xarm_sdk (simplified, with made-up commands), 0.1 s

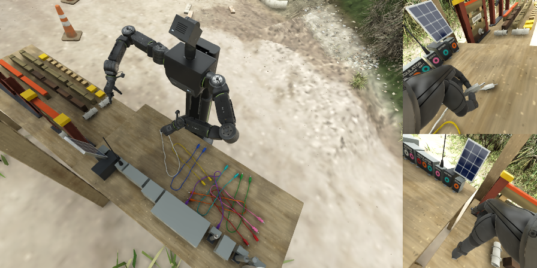R 392 -349 172, -2 26 -97, 100 9 0, 61, tips 13 -11 103, 13 89 104, 5 37 63, -8 34 56, -18 32 50. L 351 40 84, -22 -27 -94, -84 55 4, 3, tips 15 -27 90, 15 -49 92, 6 -38 53, -8 -35 47, -19 -35 43. Base. Camera 849 537 1182, -48 -23 -85, -56 83 9
right.set_servo_cartesian([392.5, -349.4, 171.5, 180.0, -15.2, 95.4])
right.set_gripper_position(640)
right.move_thumb(12.7, -10.6, 103.2)
right.move_index(12.8, 88.8, 103.9)
right.move_middle(4.7, 36.5, 62.6)
right.move_ring(-8.5, 34.0, 55.8)
right.move_little(-17.7, 32.4, 50.2)
left.set_servo_cartesian([350.5, 40.2, 83.9, 177.5, -20.3, -122.3])
left.set_gripper_position(36)
left.move_thumb(14.8, -27.5, 90.1)
left.move_index(15.3, -49.1, 91.8)
left.move_middle(5.6, -37.9, 52.9)
left.move_ring(-8.3, -35.1, 47.5)
left.move_little(-18.5, -34.8, 42.7)
base.move(0.0, 0.0, 0.0)

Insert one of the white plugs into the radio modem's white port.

right.set_servo_cartesian([392.6, -349.4, 171.5, 179.9, -15.2, 95.4])
right.set_gripper_position(637)
right.move_thumb(12.5, -10.3, 103.3)
right.move_index(12.8, 88.9, 104.2)
right.move_middle(4.7, 36.5, 62.5)
right.move_ring(-8.6, 33.3, 55.4)
right.move_little(-17.5, 32.4, 50.2)
left.set_servo_cartesian([390.4, 61.8, 97.4, 175.2, -20.2, -108.5])
left.set_gripper_position(0)
left.move_thumb(17.7, -48.8, 76.5)
left.move_index(20.2, -27.2, 75.1)
left.move_middle(5.6, -38.0, 52.8)
left.move_ring(-8.5, -34.4, 48.3)
left.move_little(-18.3, -34.9, 42.6)
